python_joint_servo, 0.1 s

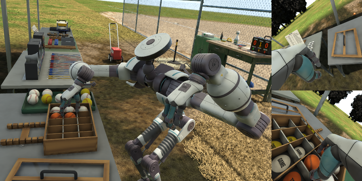R joints 114 51 -68 130 -124 92 -112, 666 -118 93, 0 0 -100, 100 8 0, 49, tips 21 11 153, 21 106 155, 9 54 88. L joints 150 95 -71 111 88 -96 22, 534 594 340, 0 1 -100, -99 -13 0, 15, tips 21 -40 154, 34 -75 155, 9 -75 155. Torso joints 258. Base. Camera 1147 1117 756, -58 -73 -36, -80 59 10
right.servo_j([1.995, 0.883, -1.187, 2.269, -2.166, 1.598, -1.949])
right.gripper.move(0.049)
right.move_thumb(0.021, 0.011, 0.153)
right.move_index(0.021, 0.106, 0.155)
right.move_middle(0.009, 0.054, 0.088)
left.servo_j([2.620, 1.652, -1.235, 1.941, 1.539, -1.681, 0.388])
left.gripper.move(0.015)
left.move_thumb(0.021, -0.040, 0.154)
left.move_index(0.034, -0.075, 0.155)
left.move_middle(0.009, -0.075, 0.155)
torso.move(0.258)
base.move(0.000, 0.000, 0.000)

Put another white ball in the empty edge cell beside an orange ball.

right.gripper.move(0.050)
right.move_index(0.021, 0.105, 0.155)
right.move_middle(0.009, 0.054, 0.092)
